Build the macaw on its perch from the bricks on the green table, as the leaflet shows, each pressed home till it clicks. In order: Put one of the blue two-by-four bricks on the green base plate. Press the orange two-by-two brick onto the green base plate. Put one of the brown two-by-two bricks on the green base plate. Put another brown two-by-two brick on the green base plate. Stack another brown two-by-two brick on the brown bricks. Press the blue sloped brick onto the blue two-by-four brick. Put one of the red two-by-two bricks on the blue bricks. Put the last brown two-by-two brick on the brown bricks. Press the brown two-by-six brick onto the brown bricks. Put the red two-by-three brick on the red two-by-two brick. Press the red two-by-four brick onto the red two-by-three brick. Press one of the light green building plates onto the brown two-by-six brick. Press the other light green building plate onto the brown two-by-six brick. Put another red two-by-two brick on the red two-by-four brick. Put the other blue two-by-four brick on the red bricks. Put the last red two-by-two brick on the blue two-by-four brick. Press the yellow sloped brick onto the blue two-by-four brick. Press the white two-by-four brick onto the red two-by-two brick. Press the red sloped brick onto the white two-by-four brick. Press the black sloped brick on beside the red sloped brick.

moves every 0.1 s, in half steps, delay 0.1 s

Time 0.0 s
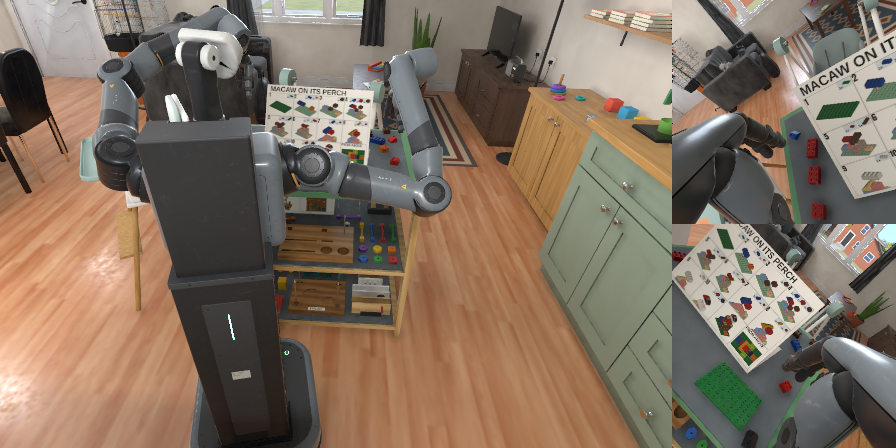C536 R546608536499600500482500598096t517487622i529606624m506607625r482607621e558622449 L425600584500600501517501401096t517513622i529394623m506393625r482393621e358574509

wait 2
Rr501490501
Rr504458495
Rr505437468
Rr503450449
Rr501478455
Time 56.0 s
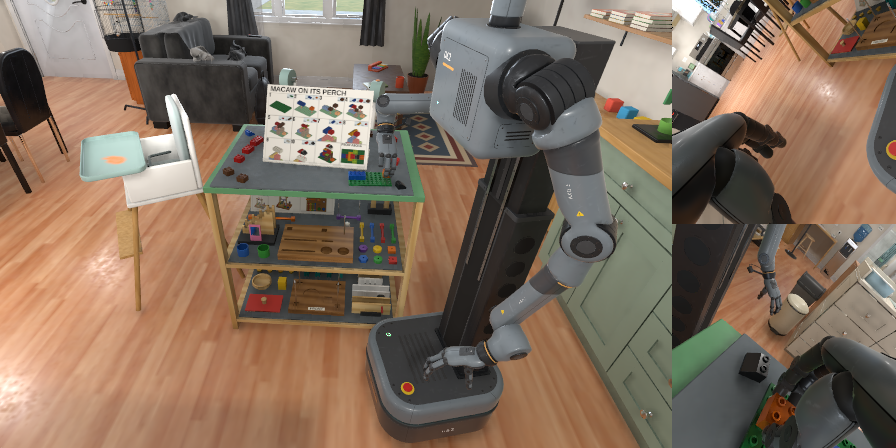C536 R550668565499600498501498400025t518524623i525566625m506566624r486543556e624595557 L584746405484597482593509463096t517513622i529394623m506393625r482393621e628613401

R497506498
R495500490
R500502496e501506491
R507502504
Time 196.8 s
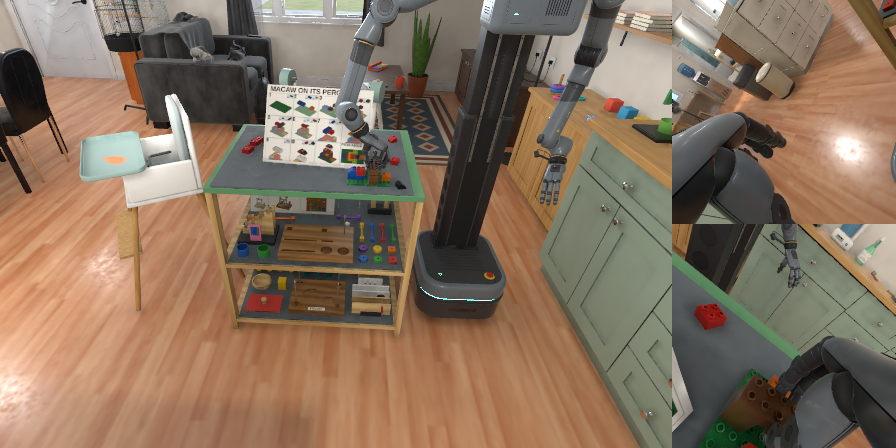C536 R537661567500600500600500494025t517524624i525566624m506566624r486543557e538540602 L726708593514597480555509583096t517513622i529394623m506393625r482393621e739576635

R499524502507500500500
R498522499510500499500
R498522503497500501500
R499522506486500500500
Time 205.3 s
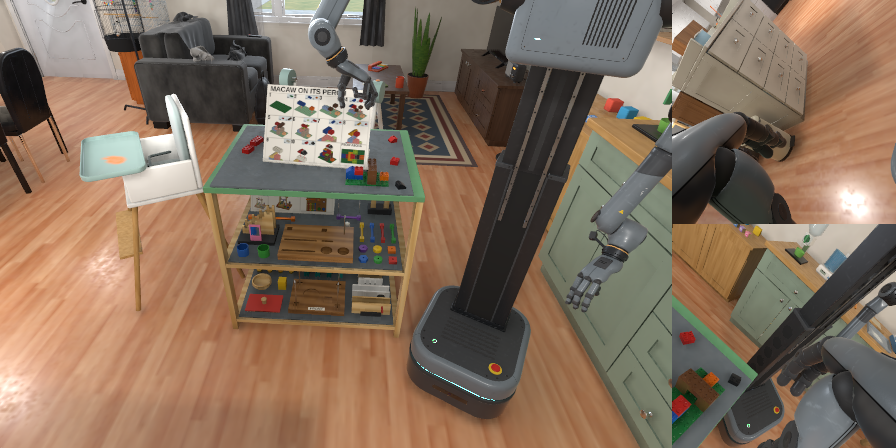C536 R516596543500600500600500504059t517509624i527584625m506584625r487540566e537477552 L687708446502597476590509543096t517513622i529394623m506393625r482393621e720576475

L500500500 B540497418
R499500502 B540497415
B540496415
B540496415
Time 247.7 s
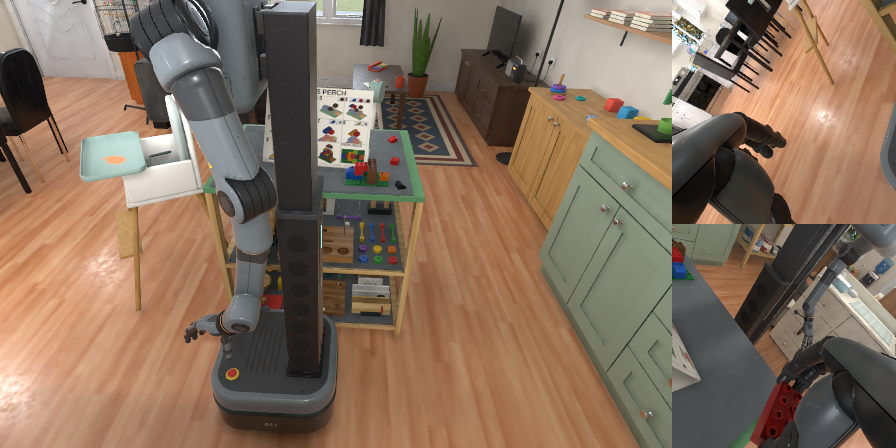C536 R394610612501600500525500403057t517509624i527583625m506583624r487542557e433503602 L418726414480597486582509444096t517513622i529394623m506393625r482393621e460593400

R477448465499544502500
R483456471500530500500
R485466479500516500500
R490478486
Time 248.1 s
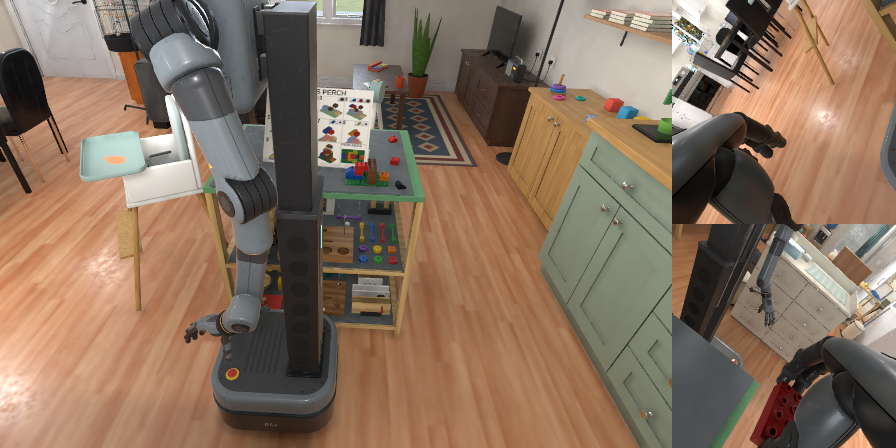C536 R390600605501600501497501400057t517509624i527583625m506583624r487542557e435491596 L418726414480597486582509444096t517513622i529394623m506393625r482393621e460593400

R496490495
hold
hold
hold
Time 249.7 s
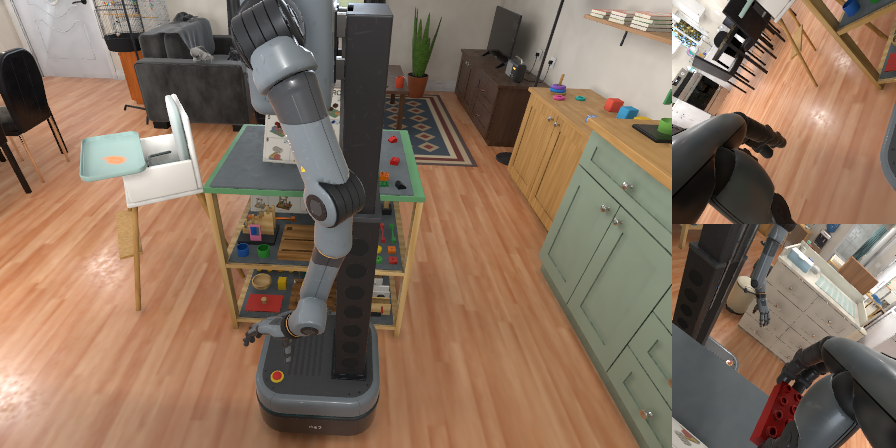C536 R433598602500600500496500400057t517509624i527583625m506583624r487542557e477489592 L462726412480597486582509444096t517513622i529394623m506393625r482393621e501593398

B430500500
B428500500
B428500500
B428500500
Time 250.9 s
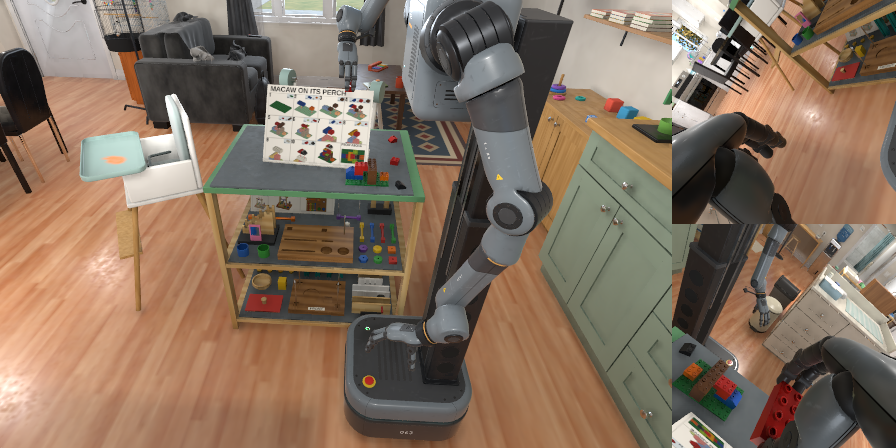C536 R516598598500600500496500400057t517509624i527583625m506583624r487542557e560489589 L544725409480597486582509444096t517513622i529394623m506393625r482393621e584593395

B475500500
B483500500
B491500500
B496500502
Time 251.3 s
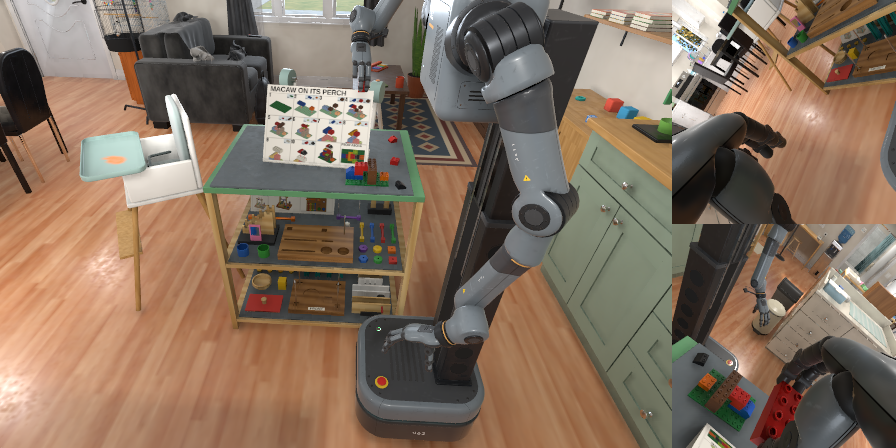C536 R526598598500600500496500400057t517509624i527583625m506583624r487542557e571489588 L554725408480597486582509444096t517513622i529394623m506393625r482393621e595593394

B497500506
B494500513
B491500521
B487500529
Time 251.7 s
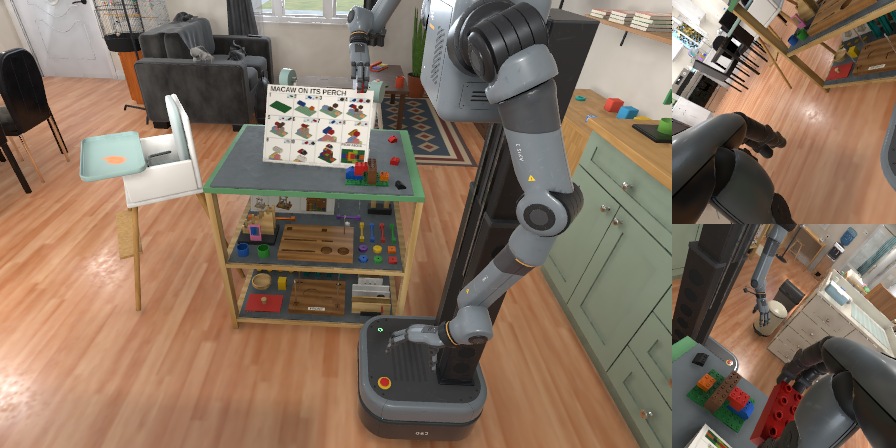C536 R524598596500600500498500400057t517509624i527583625m506583624r487542557e572489588 L557726408481597486583509446096t517513622i529394623m506393625r482393621e599593394

B484499535
R501500498 L503500499 B481499541
R498500499t505533494m500483497r500501500 B479499546
B475499552
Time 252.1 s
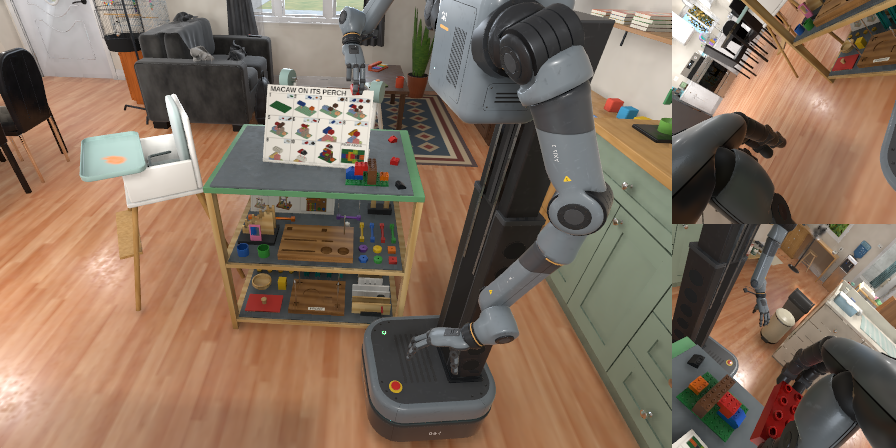C536 R518598589500600500509500400057t517509624i527583625m506583624r487542557e567489586 L572726405482597484589509455096t517513622i529394623m506393625r482393621e613593396

B472498558
B470498563
R503498499 B468498567
Rt502533493 B467498570
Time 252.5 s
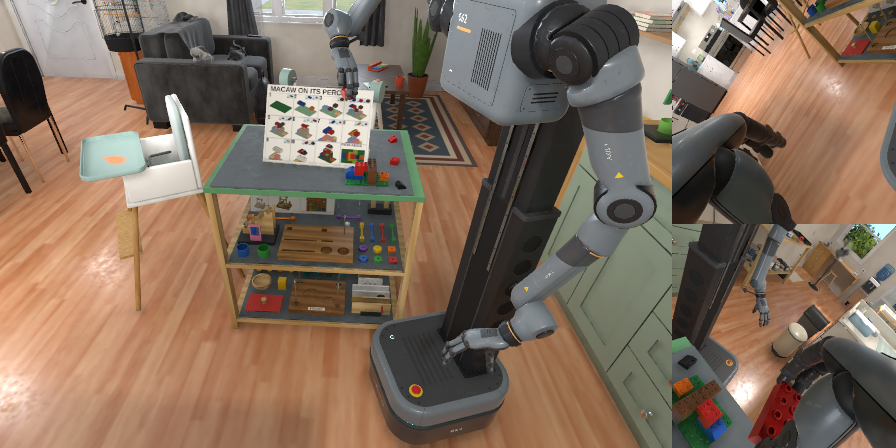C536 R510598575500600500527500404057t519509624i527583625m506582625r486543557e559489582 L597726404485597481596509472096t517513622i529394623m506393625r482393621e637593402

B465497574
R498502499500498500500 B463497578
B461497580
Rt501533494 B461497581
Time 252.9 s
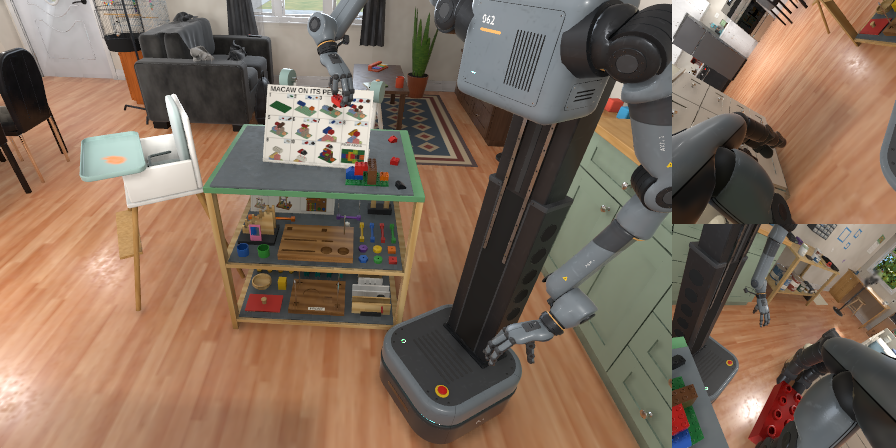C536 R504598556500600500549500413057t519509623i527583625m506582625r486543557e550489574 L627726410490597478599509494096t517513622i529394623m506393625r482393621e667593417

B460497583
B460497584
B460496585
R499500502 B460496584
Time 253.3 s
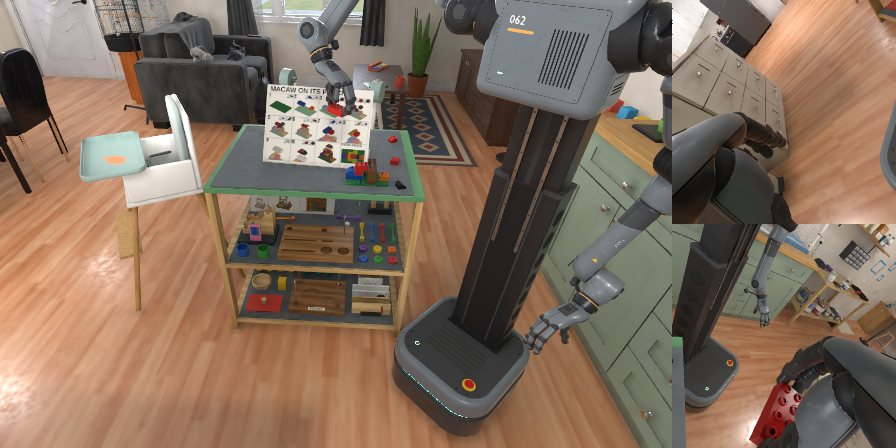C536 R503598535500600500569500428057t517509623i527583625m506583625r486543557e543489564 L659726424496597476598509519096t517513622i529394623m506393625r482393621e695593440

L500500500 B460496583
B461497580
B462497578
B463497577
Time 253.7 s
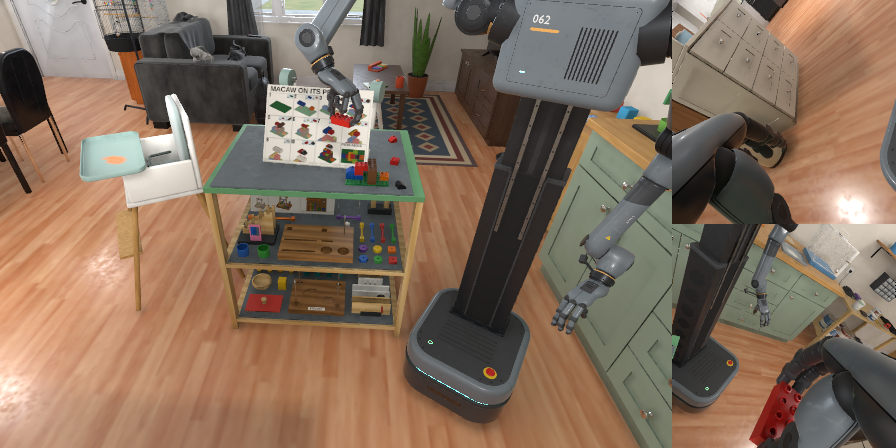C536 R507598514500600500585500447057t517509623i527583625m506583625r486543557e539489552 L686726445502597476590509543096t517513622i529394623m506393625r482393621e717593470

B464497576
B467497570
B469497564
B471497561
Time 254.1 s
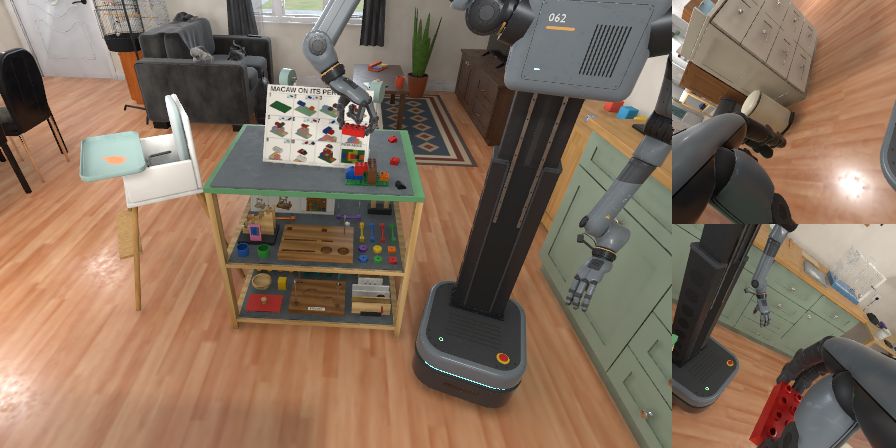C536 R515598497500600500595500468057t517509623i527583625m506583625r486543557e537489540 L704726469507597477578509562096t517513622i529394623m506393625r482393621e729593501

R499500502 B473498554
B475498549
B479498543
B482498538
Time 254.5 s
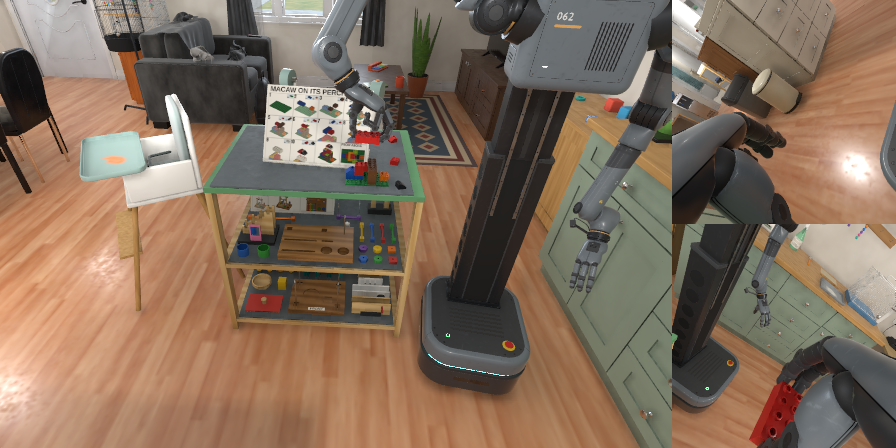C536 R523598486500600500599500484057t517509623i527583625m506583625r486543557e538489532 L715726490511597478567509574096t517513622i529394623m506393625r482393621e734593526

B485499532
B488499526
R498500499500502500500 B491499519
B494499514
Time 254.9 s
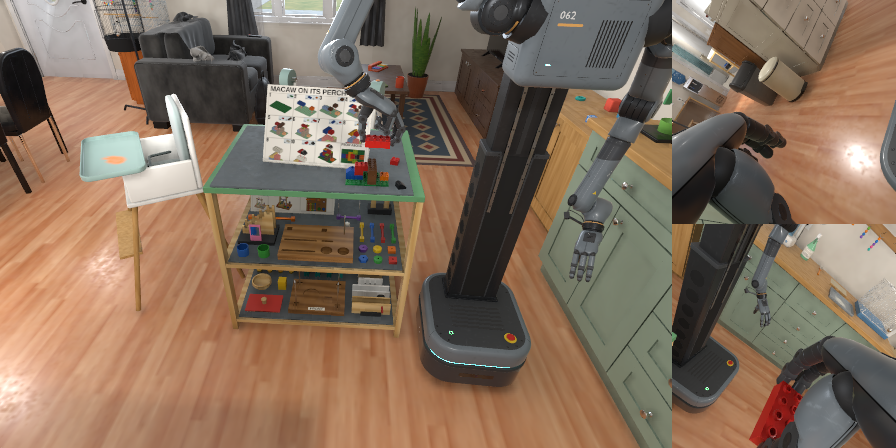C536 R528598480500600500600500492057t517509623i527583625m506583625r486543557e540489527 L719726501513597480560509580096t517513622i529394623m506393625r482393621e735593541

R499500502 L498500499
hold
L499500497
hold
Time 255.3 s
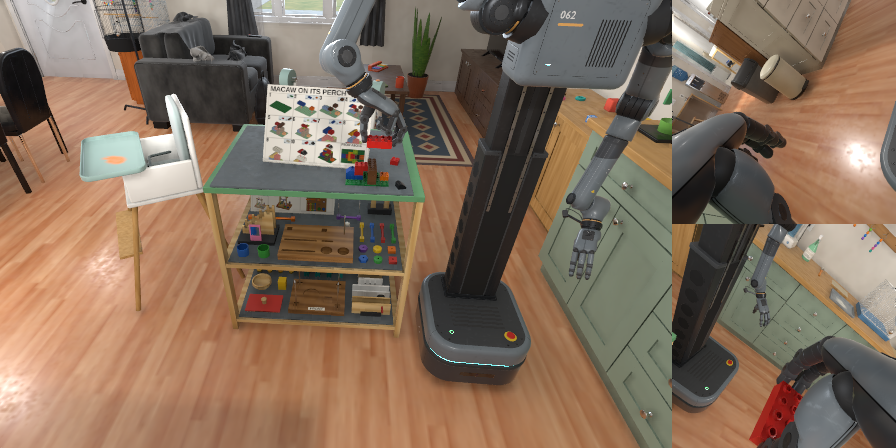C536 R529598480500600500600500493057t517509623i527583625m506583625r486543557e540489526 L719726503513597480559509580096t517513622i529394623m506393625r482393621e734593544

hold
hold
hold
hold
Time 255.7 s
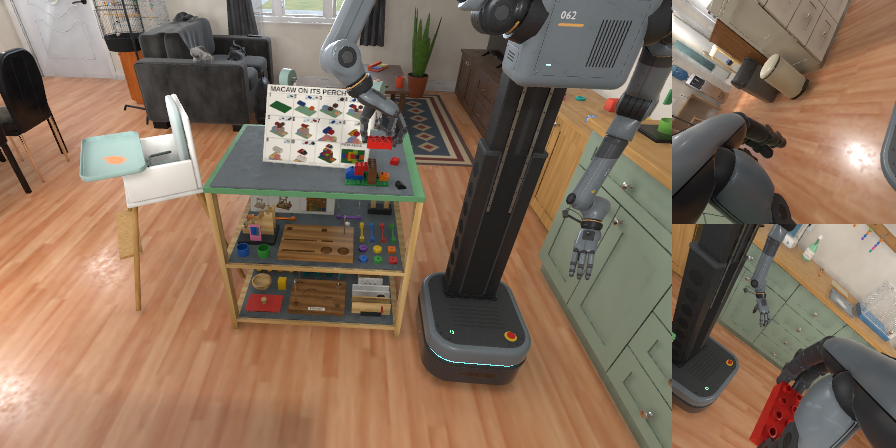C536 R529598479500600500600500493057t517509623i527583625m506583625r486543557e540489526 L719726503513597480559509581096t517513622i529394623m506393625r482393621e734593544

hold
B499500500
B492500500
B482500501
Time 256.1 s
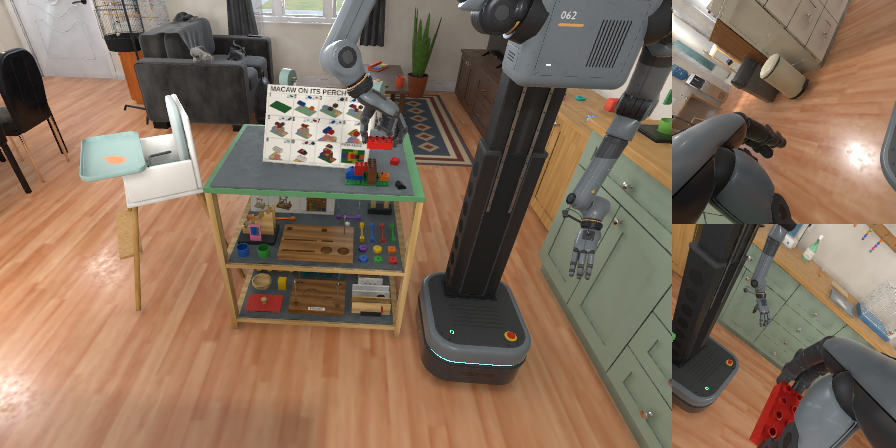C536 R529598479500600500600500494057t517509623i527583625m506583625r486543557e540489526 L719726503513597480558509581096t517513622i529394623m506393625r482393621e734593545

B472500499
B463501495
B454501494
B446501497
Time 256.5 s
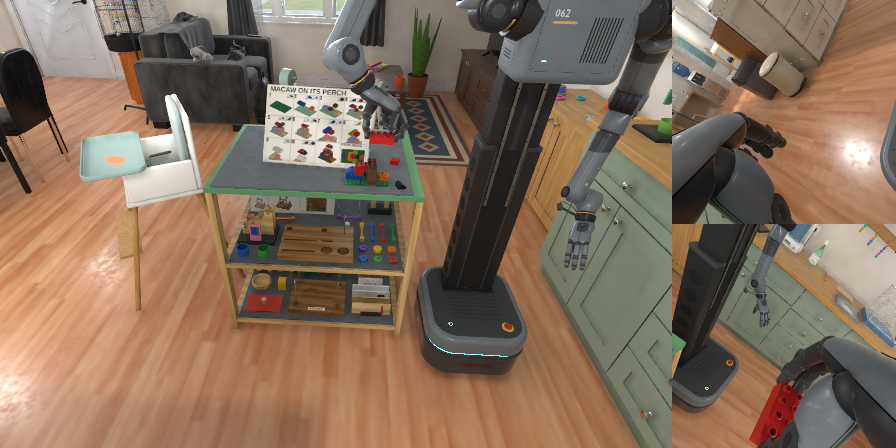C536 R531598490500600501600500495057t517509623i527583625m506583625r486543557e541489534 L720726517513597480557509582096t517513622i529394623m506393625r482393621e735593557

B441501500
B437501502
B433501503
B431501504
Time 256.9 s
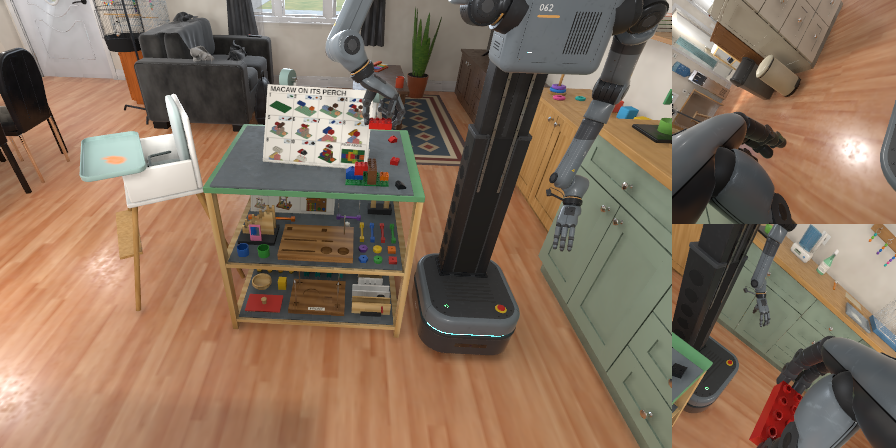C536 R533598515500600500600500496057t517509623i527583625m506583625r486543557e542489558 L722726544514597480556509582096t517513622i529394623m506393625r482393621e736593582

B431501505
B433501506
B437501507
B443501507
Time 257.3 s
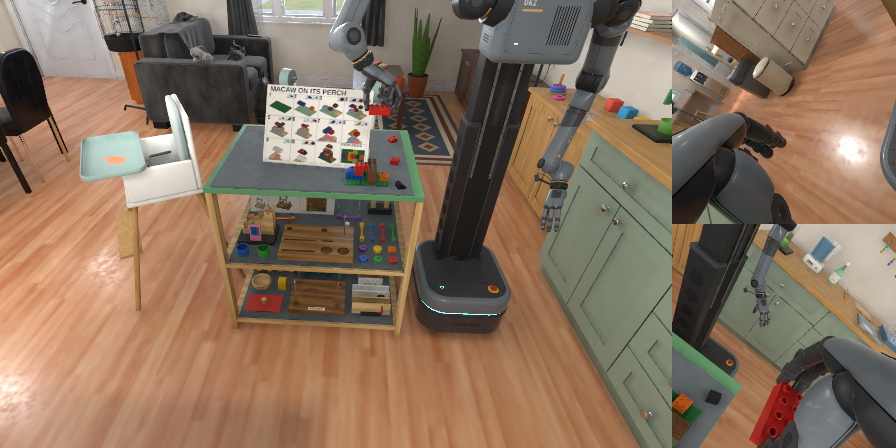C536 R534598543500600500600500497057t517509623i527583625m506583625r486543557e543489586 L723726574514597480555509583096t517513622i529394623m506393625r482393621e737593613

B449501507
B457501506
B465501506
B475501505
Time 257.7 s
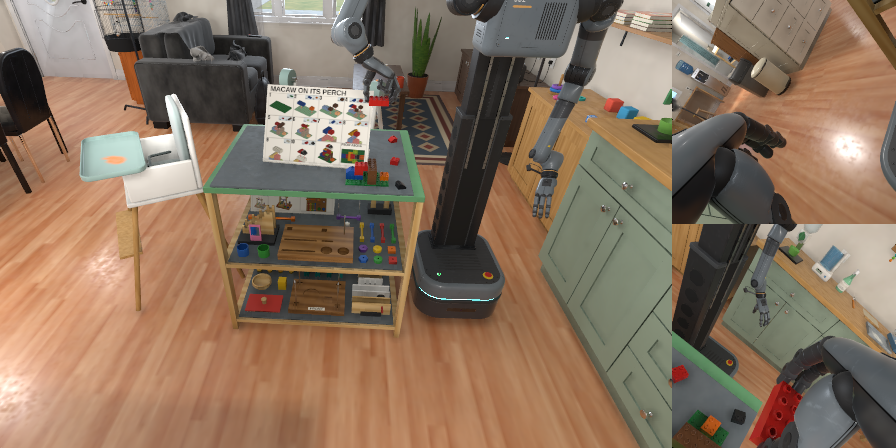C536 R536598562500600500600500499057t517509623i527583625m506583625r486543557e544489607 L724726596514597480554509584096t517513622i529394623m506393625r482393621e737593636

B486501504
hold
hold
hold
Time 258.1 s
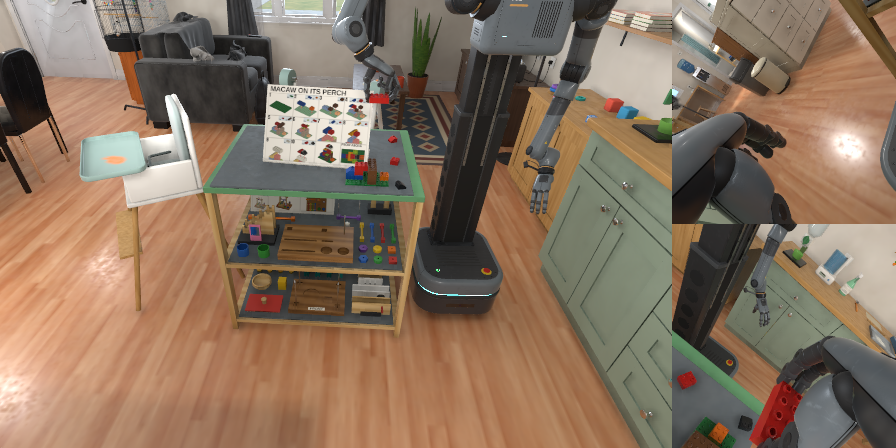C536 R536598566500600500600500500057t517509623i527583625m506583625r486543557e544489613 L724726602514597480553509584096t517513622i529394623m506393625r482393621e737593644

hold
hold
B500500500
R500506500t501533494m500483496e500506500 L500506500e500508500
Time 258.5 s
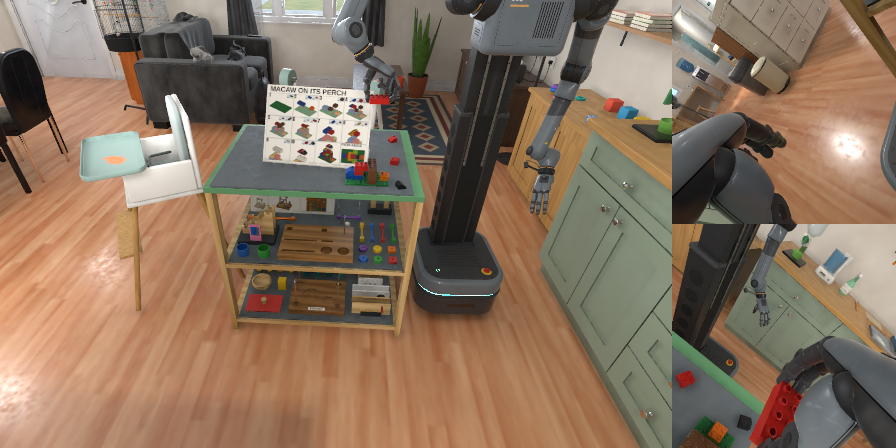C536 R536598566500600500600500500057t517509623i527583625m506583625r486543557e544489613 L724726602514597481553509584096t517513622i529394623m506393625r482393621e737593644

R500522496e500522500 L501522498e500522500
R500538496e500538500 L499538497e499538497
R500548500e498546499 L498548499e496548491
R501550503e496546500 L500550500e493550489
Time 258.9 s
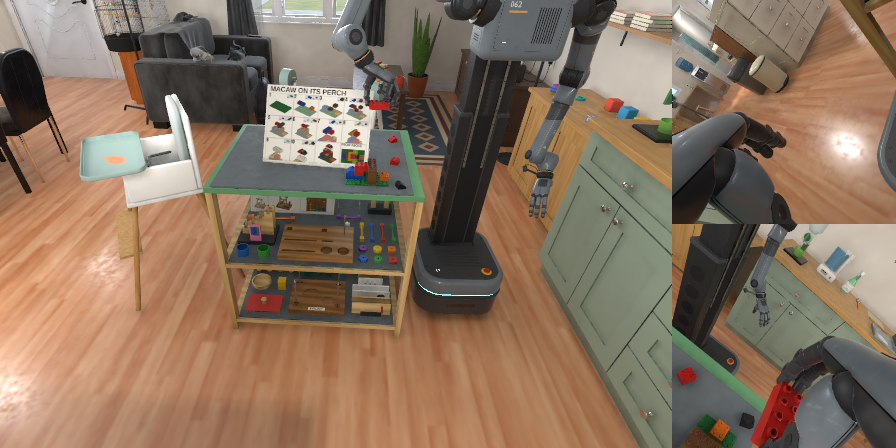C536 R536604565500600500600500500057t516509623i527583625m506583625r486543557e544494613 L724732601514597481553509584096t517513622i529394623m506393625r482393621e737598643

R501546503e498544499 L502546501e495546492
R500542500e500542500 L501544503e499542497
R501540498e500542500 L500542500e502542501
R501536498e502538501 L501536498e504538509
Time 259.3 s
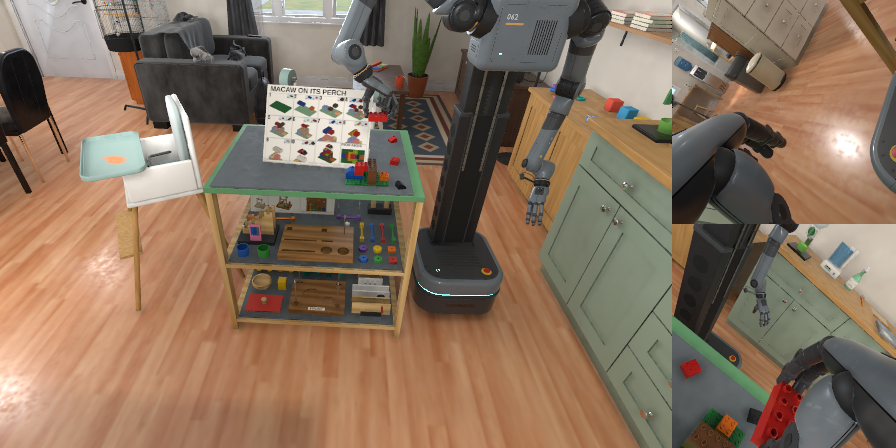C536 R536614566500600500600500500057t516509623i527583625m506583625r486543557e543503612 L724742602514597481553509584096t517513622i529394623m506393625r482393621e736608641

R500524500e506528501 L500524500e509526520
Rt504533494
hold
hold
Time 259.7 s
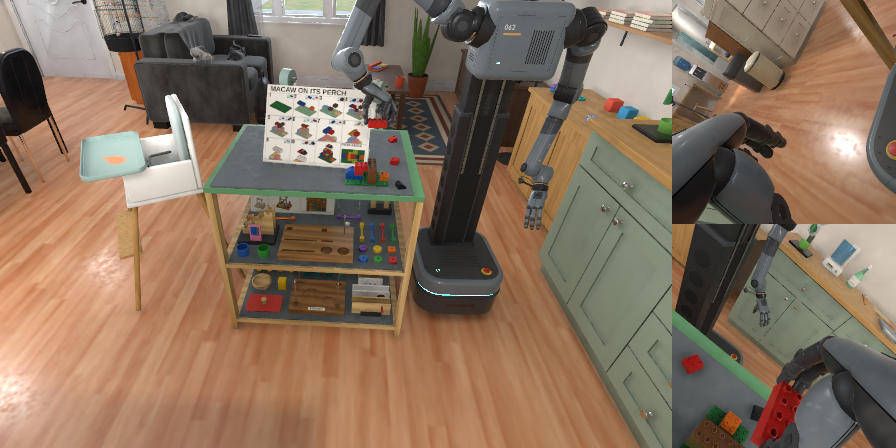C536 R536618566500600500600500500057t516509623i527583625m506583625r486543557e544509613 L724746601514597481553509584096t517513622i529394623m506393625r482393621e737613644

hold
hold
R500512500
R497524501
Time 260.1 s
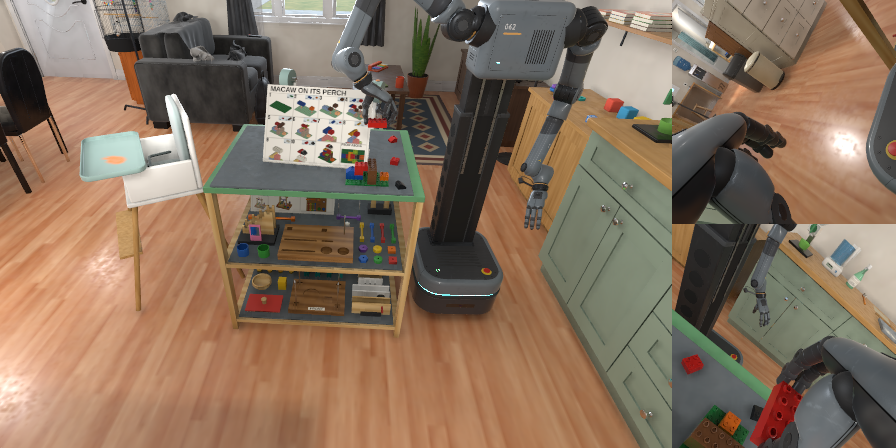C536 R536618565500600500600500500057t517509623i527583625m506583625r486543557e544509613 L724746602514597481553509584096t517513622i529394623m506393625r482393621e737613644

R494548499
R490568496500502500500
R486584496
R482588496500504500500
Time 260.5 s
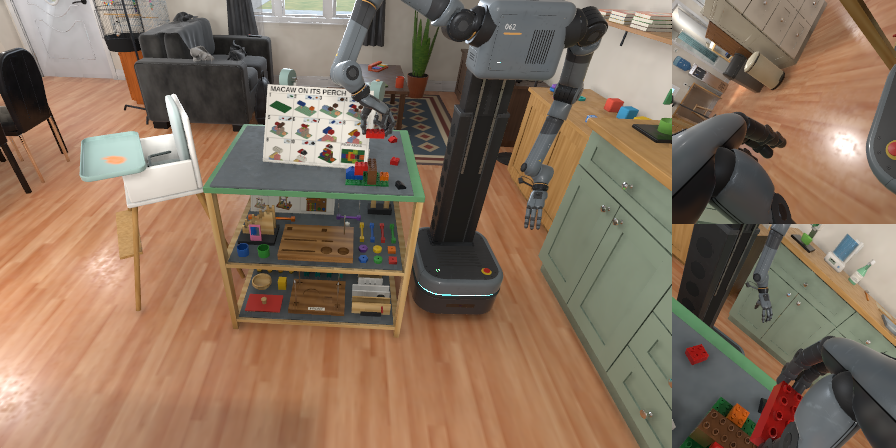C536 R535630565500600500600500499057t517509623i527583625m506583625r486543557e540516611 L724746602514597481553509584096t517513622i529394623m506393625r482393621e737613644

R486576496
R492560497
R498538499499500502500
R501522498
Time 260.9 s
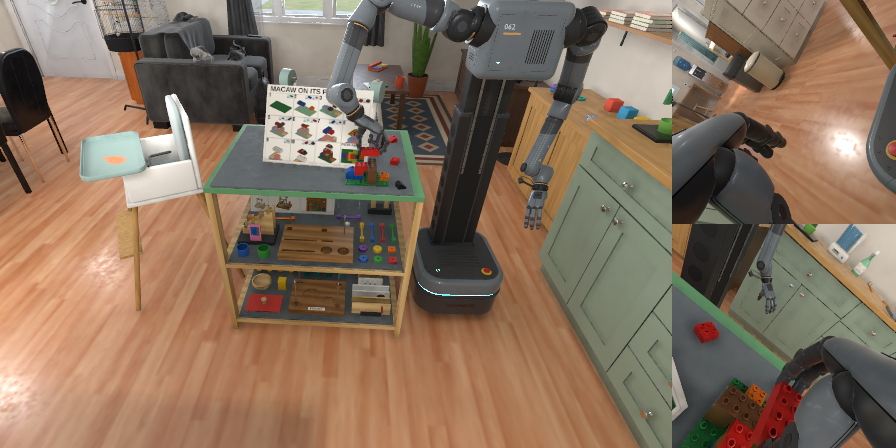C536 R532645564501600501600499498057t517509623i527583625m506583625r486543557e534531610 L724746602514597481553509584096t517513622i529394623m506393625r482393621e737613644

R500510500
R500504500
hold
hold
R498500511493502500500
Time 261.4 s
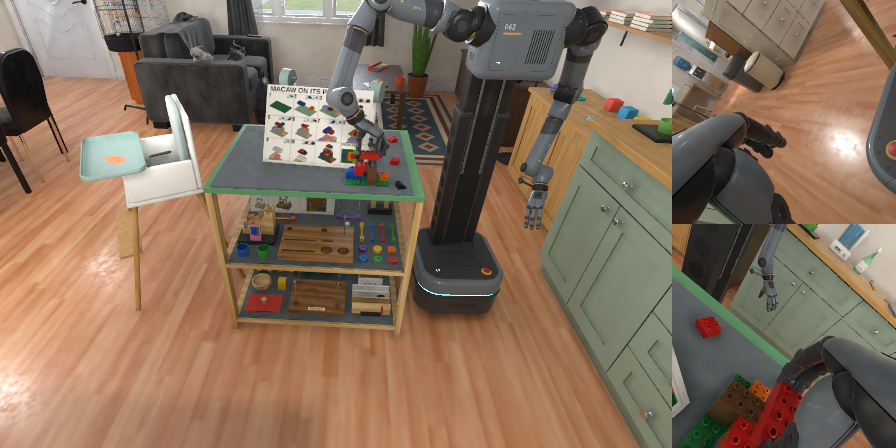C536 R532648564500600500600500498057t517509623i527583625m506583625r486543557e533534610 L724746602514597481553509584096t517513622i529394623m506393625r482393621e737613644

R497504519488504500500
R498512518491502499500
R499522509
R499528502
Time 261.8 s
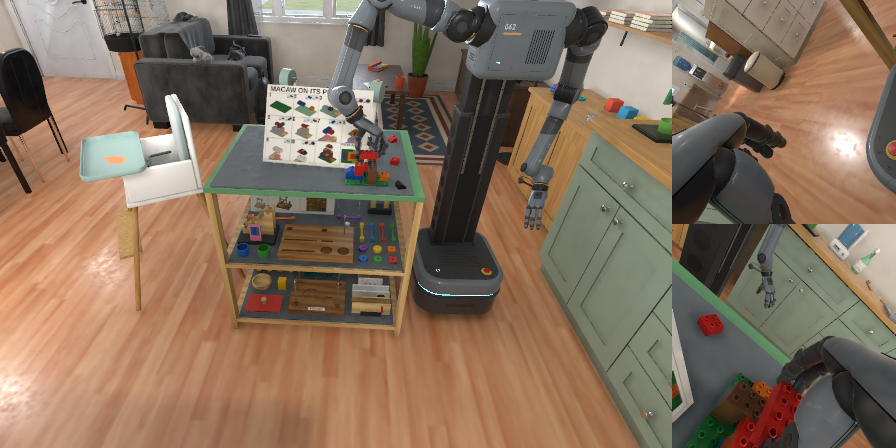C536 R532649567500600495600500496057t517509623i527583625m506583625r486543557e534532611 L724746602514597481553509584096t517513622i529394623m506393625r482393621e737613644

R498528499
R496524500
R497516501
R504504498
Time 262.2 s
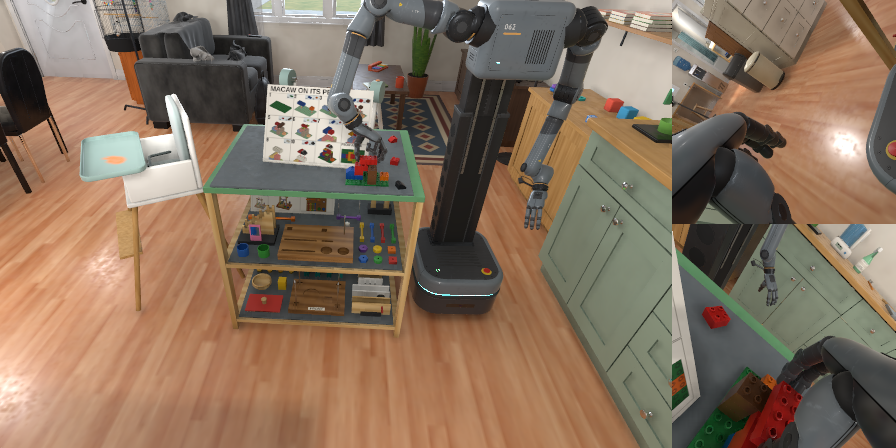C536 R531655567501600494600499496057t517509623i527583625m506583625r486543557e532537610 L724746602514597481553509584096t517513622i529394623m506393625r482393621e737613644

R510500495
R506502499
R496502507
R492502509
